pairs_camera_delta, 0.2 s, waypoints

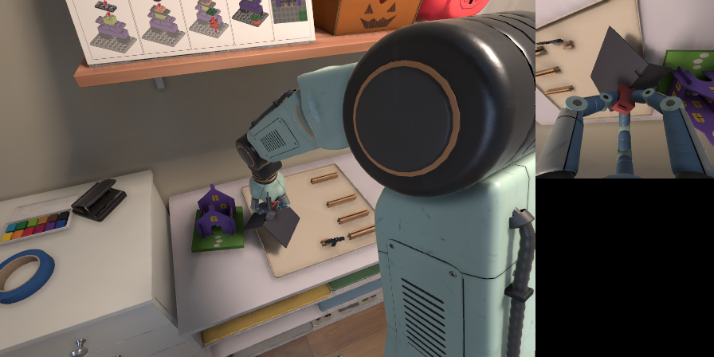R 9 75 687, 10 56 82, -91 -29 31, 24, tips 0 -19 146, 17 10 146, -18 10 146. Base. Camera 710, 0 -71 -70

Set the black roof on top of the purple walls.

position x=-14 y=+26 z=-42 rotation rx=-0.5 ry=-6.0 rz=-5.3 grip=-15 thumb thumb_x=+0 thumb_y=+11 thumb_z=-5 index index_x=-18 index_y=-8 index_z=-9 middle middle_x=+18 middle_y=-8 middle_z=-9 | base forward=+0 left=+0 turn_left=+0.0
